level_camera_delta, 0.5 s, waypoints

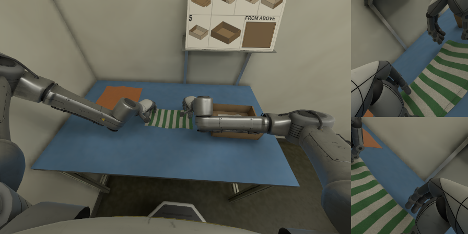R 68 558 502, -2 99 16, -22 -16 96, 48, tips 13 19 134, 24 83 135, 7 83 135, -11 83 131. L -133 562 480, 5 99 15, -39 16 -91, 27, tips 14 -20 134, 16 -81 135, 7 -47 80, -11 -43 71. Base. Head 5 50. Camera 1416, 0 77 64, 100 0 0

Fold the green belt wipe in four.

R490496528495461499499t500500500i500500500m500500500r500500500 L508497490494538503501t500501500m500500500r500500500 B500500500
